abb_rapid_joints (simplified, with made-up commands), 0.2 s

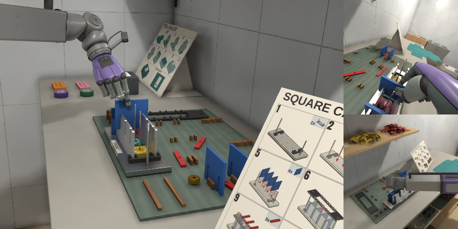R joints -27 84 187 -43 -93 131, 706 171 935, 31 -9 -95, -12 -99 5, 0, tips 17 45 122, 17 61 122, 6 37 82, -8 28 64, -17 31 56. Torso joints 690. Base. Camera 373 -748 1229, 43 84 -32, 90 -44 4
MoveAbsJ [-26.8,83.5,187.0,-42.5,-93.4,130.8], v10, fine, tool0;
g_MoveTo 0.0;
Set_thumb [16.8,45.3,121.6];
Set_index [16.5,60.6,122.0];
Set_middle [6.3,36.8,82.4];
Set_ring [-7.8,27.9,64.4];
Set_little [-17.0,31.3,56.1];
Set_torso [690.4];
Set_base [0.0,0.0,0.0];

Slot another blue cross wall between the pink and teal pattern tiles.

MoveAbsJ [-26.8,83.3,186.9,-42.5,-93.3,131.0], v20, fine, tool0;
Set_thumb [17.6,66.0,111.4];
Set_index [19.2,42.6,116.0];
Set_middle [6.9,34.9,79.5];
Set_ring [-7.9,27.9,63.5];
Set_little [-16.5,31.1,57.2];
Set_base [-0.1,0.0,0.0];
